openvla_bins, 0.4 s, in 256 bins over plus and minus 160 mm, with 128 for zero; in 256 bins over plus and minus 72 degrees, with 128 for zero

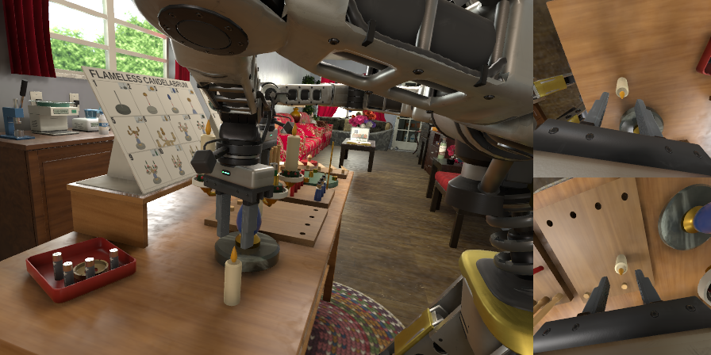R -18 -11 850, -7 97 24, -37 20 -91, 46. L -52 93 509, -7 97 23, -75 -21 63, 46. Base. Camera 340, 7 -97 -24

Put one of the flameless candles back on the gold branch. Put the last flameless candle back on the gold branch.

128 130 130 128 128 128 106 128 128 128 128 128 128 107 128 128 128
